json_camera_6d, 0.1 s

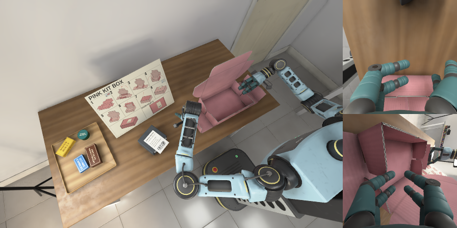R 436 -147 953, -72 59 36, -49 -7 -87, 17, tips 19 -17 130, 19 17 131, -19 17 131, -19 -18 131. L 88 69 883, -2 41 91, -49 -80 35, 65, tips 19 91 116, 19 10 116, -19 10 115, -19 77 124. Base. Camera 898, 1 -42 -91
{"right": {"position": [0.436, -0.147, 0.953], "rotation": [0.484, 0.804, -0.345, -0.495, -0.074, -0.866], "gripper": 0.017, "thumb": [0.019, -0.017, 0.130], "index": [0.019, 0.017, 0.131], "middle": [-0.019, 0.017, 0.131], "ring": [-0.019, -0.018, 0.131]}, "left": {"position": [0.088, 0.069, 0.883], "rotation": [-0.873, 0.435, -0.220, -0.487, -0.800, 0.351], "gripper": 0.065, "thumb": [0.019, 0.091, 0.116], "index": [0.019, 0.010, 0.116], "middle": [-0.019, 0.010, 0.115], "ring": [-0.019, 0.077, 0.124]}, "base": [0.000, 0.000, 0.000]}

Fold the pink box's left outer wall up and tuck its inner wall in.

{"right": {"position": [0.435, -0.139, 0.964], "rotation": [0.489, 0.796, -0.357, -0.488, -0.089, -0.868], "gripper": 0.040, "thumb": [0.022, -0.040, 0.133], "index": [0.019, 0.017, 0.131], "middle": [-0.019, 0.017, 0.131], "ring": [-0.019, -0.035, 0.134]}, "left": {"position": [0.095, 0.078, 0.918], "rotation": [-0.872, 0.422, -0.249, -0.487, -0.799, 0.353], "gripper": 0.064, "thumb": [0.019, 0.091, 0.115], "index": [0.019, 0.010, 0.116], "middle": [-0.019, 0.010, 0.116], "ring": [-0.019, 0.082, 0.122]}, "base": [0.000, 0.000, 0.000]}
